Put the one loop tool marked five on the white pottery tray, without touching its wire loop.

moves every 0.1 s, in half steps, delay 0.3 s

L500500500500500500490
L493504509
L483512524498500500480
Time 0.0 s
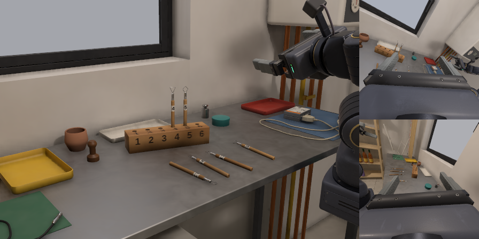C518 R610539544405507471470469590110e715490520 L551527439470507595585458531110e633495418

L469524543494502501500
L460534556485504504481
L453542565479506506500
L450548571473506505489
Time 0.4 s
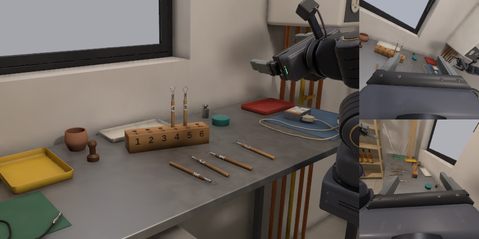C518 R611539544405507471470469590110e715490520 L548530444470509595586459531090e630494418

L448548571471506507500
L448550571471504507490
L448552573469504507500
L450550575467506506490
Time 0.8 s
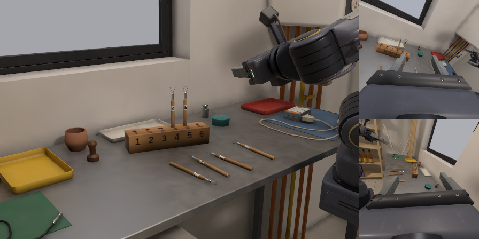C518 R610539544405507471470469590110e715490520 L537540459474525593589469533069e620491420

L450550573469506509500
L450550571469504509490
L452552571469502509500
L454552573467504508490
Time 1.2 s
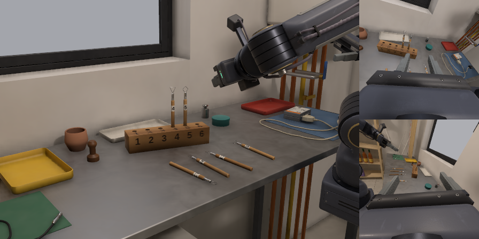C518 R610539544405507471470469590110e715490520 L524553477477547585592483535042e608489423

L456550570469504507500
L459546564475502505500
L466542555483500504500
L473536545491498505500
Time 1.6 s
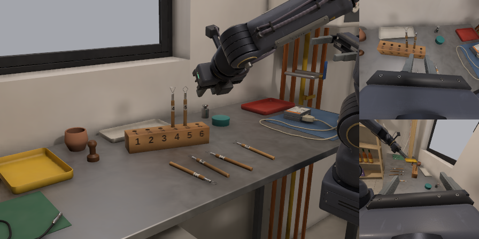C518 R610539544405507471470469590110e715490520 L515563491477563574594494534029e594488428

L480532538496498504500
L487526531
L492516519
L497506508
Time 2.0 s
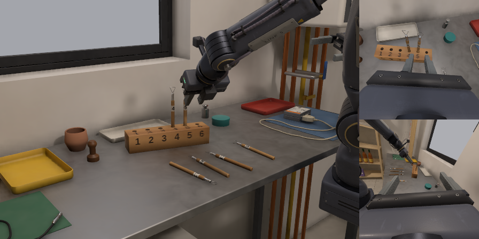C518 R610539544405507471470469590110e715490520 L509571501475568569594500534029e583488434

hold
hold
L502498498
hold
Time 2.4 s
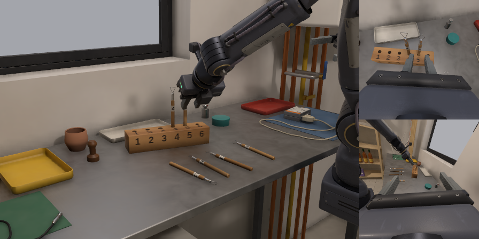C518 R610539544405507471470469590110e715490520 L508574504475568569594500534029e580489435

L502498498
L502496498
L502496498
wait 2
L499508508
L496518518
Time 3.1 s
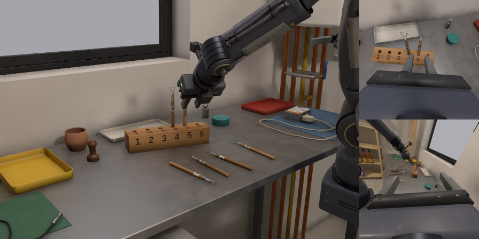C518 R610539544405507471470469590110e715490520 L508573504475568569594500534029e580489435

L493524523
L491524525
L493522523
L496518518
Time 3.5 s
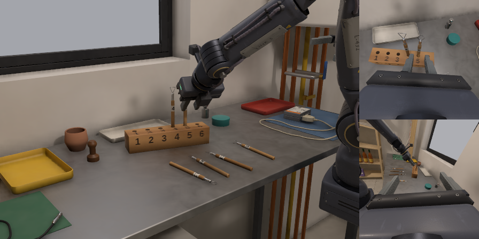C518 R610539544405507471470469590110e715490520 L506578508475568569594500534029e577490438

L499512512
L499508508
L500504504
hold
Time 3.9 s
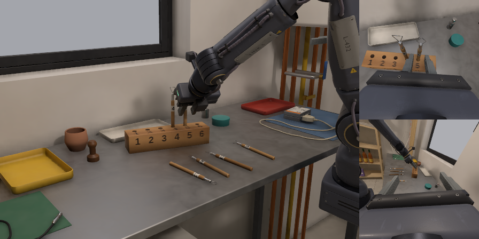C518 R610539544405507471470469590110e715490520 L505581512475568569594500534029e572491441

hold
L502498498500500500471
hold
hold
hold
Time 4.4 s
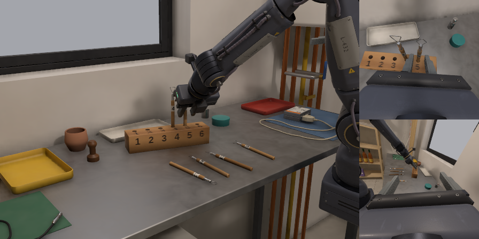C518 R610539544405507471470469590110e715490520 L505582512475568569594500535029e571491441

hold
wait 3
L502486500
L502474500
L500458498
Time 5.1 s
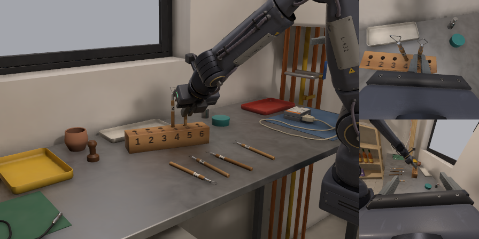C518 R610539544405507471470469590110e715490520 L505582512475568569594500534008e571491441

L500446500
L502432502
L499420508
L489424529498502502500
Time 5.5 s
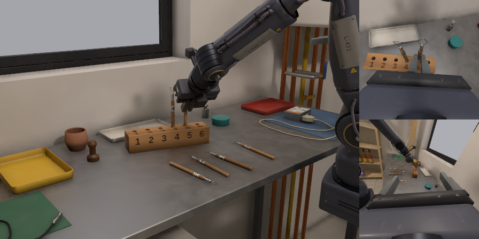C518 R610539544405507471470469590110e715490520 L505575512475568569594500535008e576490439

L477440548492504501500
L471470545483510504500
L475496527475514507500
L478508518471516509500
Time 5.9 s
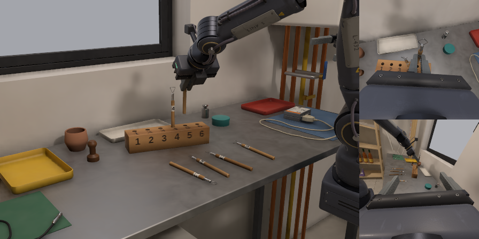C518 R610539544405507471470469590110e715490520 L503560517475569568594501533008e577489439

L480510514471518509500
L481512512469518509500
L481512512471518509500
L481512510471518509500
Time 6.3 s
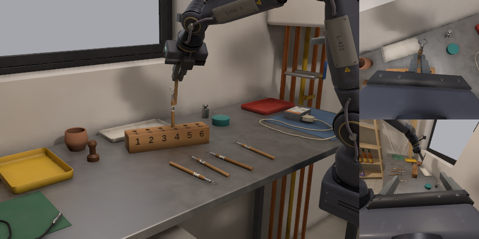C518 R610539544405507471470469590110e715490520 L497559523478580556597512522008e570491447

L481514508471520509500
L481514508471520509500
L479516508471520509500
L479516508473520509500
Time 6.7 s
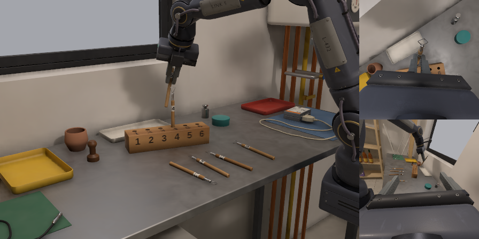C518 R610539544405507471470469590110e715490520 L492562526479590539598521504008e565494457

L481516508473520509500
L481518506473520509500
L479520506473522509500
L479520504473522509500
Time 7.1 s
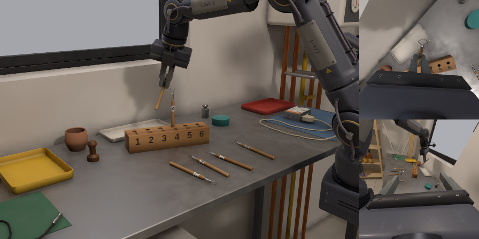C518 R610539544405507471470469590110e715490520 L488566528478595522595526484008e560498467

L479520504473522509500
L479520506475524511500
L479520506475524511500
L477522504476524514500
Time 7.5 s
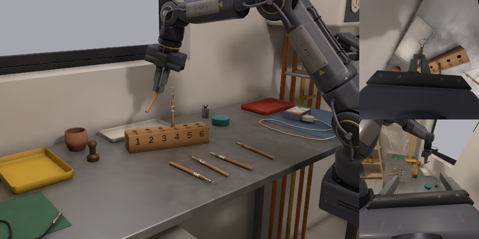C518 R610539544405507471470469590110e715490520 L483570529474596506589526463008e557503477

L477524504476524514500
L480524502476524514500
L480524502476524514500
L480526502478524516500
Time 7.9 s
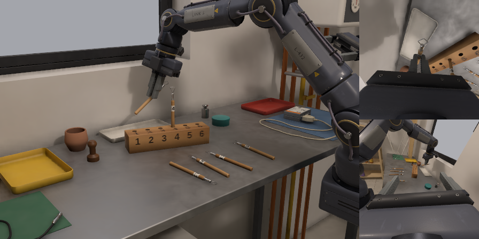C518 R610539544405507471470469590110e715490520 L477576530464593492576524440008e556507484

L480526502478524516500
L482526502478524516500
L482526500480522516500
L486526500482520516500
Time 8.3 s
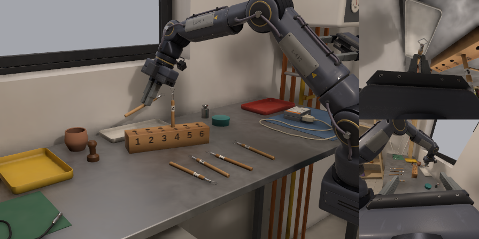C518 R610539544405507471470469590110e715490520 L473581531454587484563520425008e556510490

L488522501484518514500
L490524501487516513500
L492524499489512511500
L496524500493508507500
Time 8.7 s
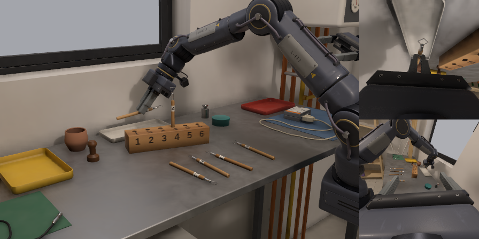C518 R610539544405507471470469590110e715490520 L469587532441578481548514413008e557513494

L496522498
L498514498498502500500
hold
hold
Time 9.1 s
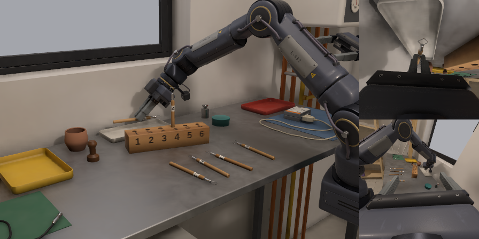C518 R610539544405507471470469590110e715490520 L467593532434573480540511409008e558515498

hold
L502508498
L500518498502500502500
L500520498
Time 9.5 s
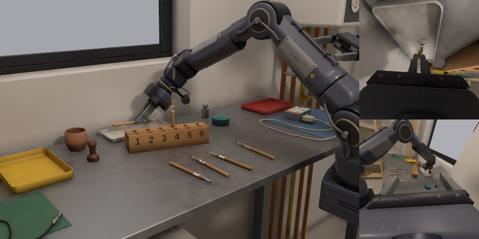C518 R610539544405507471470469590110e715490520 L467594532435573480539510409008e558515498

L502516498
L502514498
L502512498
hold
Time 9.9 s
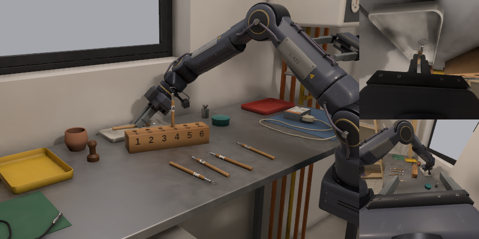C518 R610539544405507471470469590110e715490520 L467598532434572480539511409008e557517499

hold
hold
L500498498500500500514
hold
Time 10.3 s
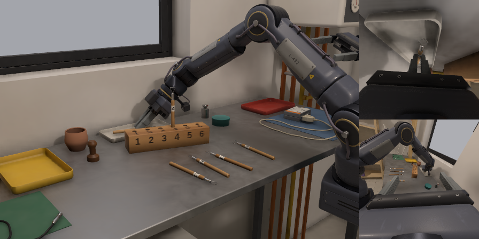C518 R610539544405507471470469590110e715490520 L467600532434572480539511409008e557517500

hold
hold
hold
hold
L502488500
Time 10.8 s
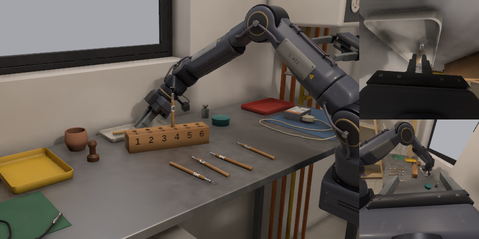C518 R610539544405507471470469590110e715490520 L467600532434572480539511409022e557518500

L502472500
L506450499
L513432495
L525420493500498500538
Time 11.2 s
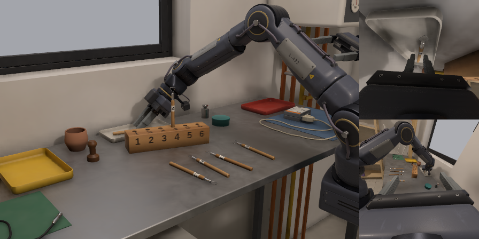C518 R610539544405507471470469590110e715490520 L467597532434572480539511409022e558516499

L541420490
L545428491500500500500
L541440490
L535450492
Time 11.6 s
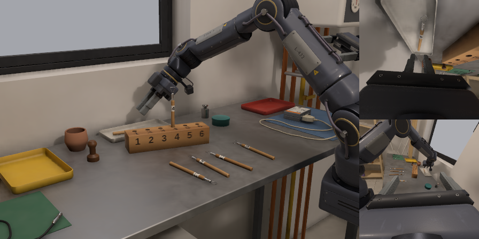C518 R610539544405507471470469590110e715490520 L472581531434572480540511409023e563507493

L529460493e515480475
L519474494e506488483
L508486497
hold
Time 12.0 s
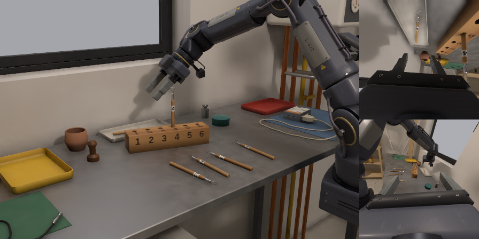C518 R610539544405507471470469590110e715490520 L480570529434572480539511409060e569500487

hold
hold
hold
hold
